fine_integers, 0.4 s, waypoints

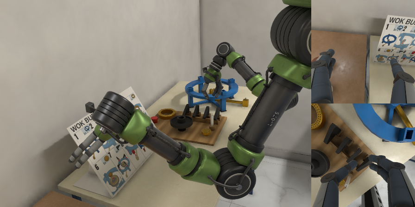R 491 -379 142, 9 -13 -99, -59 -81 5, 27, tips 0 -23 145, 12 21 146, -12 22 147. L 590 400 286, 67 0 -74, 0 -100 0, 126, tips 0 75 145, 12 -74 147, -12 -74 147. Base. Camera 73 916 719, 46 -79 -41, -88 -47 -8
49107,-37899,14244,28936,-9426,1920,2703,0,-2266,14546,1152,2123,14614,-1152,2171,14660,59035,39978,28628,-29308,2,-11258,12610,0,7518,14543,1152,-7408,14653,-1151,-7408,14653,0,0,0

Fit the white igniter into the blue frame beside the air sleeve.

45194,-26282,13500,28870,-10416,450,2759,0,-2299,14554,1151,2157,14624,-1151,2162,14632,59034,40013,28616,-29315,3,-11264,12610,0,7519,14542,1152,-7410,14652,-1151,-7410,14652,-2,-15,1
